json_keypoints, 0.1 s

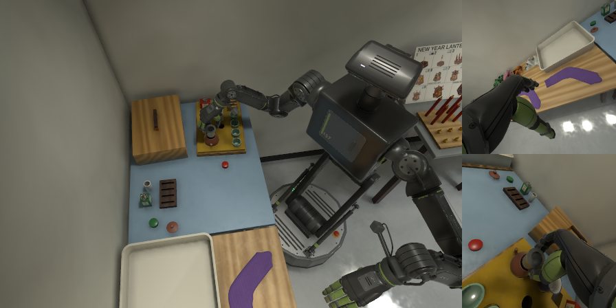R 330 -487 131, 0 -1 -100, 98 -21 0, 43, tips 15 16 124, 24 74 126, 6 73 125, -10 43 56, -22 42 51. L 435 338 344, -1 1 -100, -96 29 1, 96, tips 15 12 123, 21 -106 124, 4 -106 125, -13 -107 122, -28 -104 102. Base. Camera 773 257 1236, -33 -43 -84, -80 60 0
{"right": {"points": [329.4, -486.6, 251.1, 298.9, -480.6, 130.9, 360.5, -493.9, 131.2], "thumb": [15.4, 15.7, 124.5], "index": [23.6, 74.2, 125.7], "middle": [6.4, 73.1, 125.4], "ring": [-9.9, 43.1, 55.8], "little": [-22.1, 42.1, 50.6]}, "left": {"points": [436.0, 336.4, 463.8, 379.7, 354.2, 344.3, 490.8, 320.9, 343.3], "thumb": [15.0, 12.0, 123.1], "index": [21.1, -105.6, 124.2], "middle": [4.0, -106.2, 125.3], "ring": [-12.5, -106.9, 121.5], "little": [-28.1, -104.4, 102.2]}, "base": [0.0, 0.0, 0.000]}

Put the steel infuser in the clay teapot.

{"right": {"points": [328.5, -487.0, 249.3, 305.6, -482.2, 129.2, 352.5, -492.3, 129.4], "thumb": [16.3, 31.1, 122.3], "index": [22.6, 66.3, 124.5], "middle": [6.3, 65.2, 123.3], "ring": [-9.9, 43.3, 55.7], "little": [-21.7, 42.2, 50.5]}, "left": {"points": [435.9, 336.6, 463.7, 379.6, 354.3, 344.2, 490.7, 321.0, 343.2]}, "base": [0.0, -0.1, 0.000]}
